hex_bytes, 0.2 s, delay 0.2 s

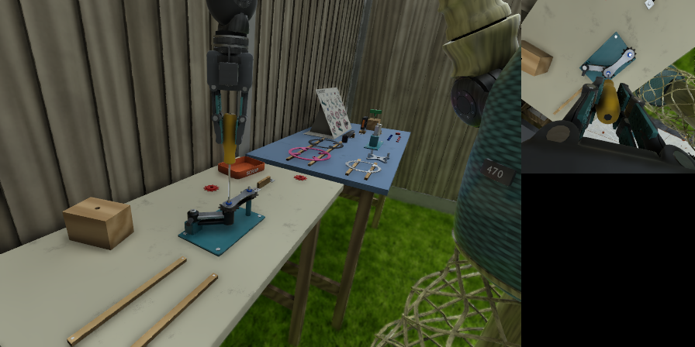R -54 127 527, 0 100 0, 100 0 1, 24. Camera 369, 2 38 93, 100 -6 0

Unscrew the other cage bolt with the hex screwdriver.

810800812800800800DD1
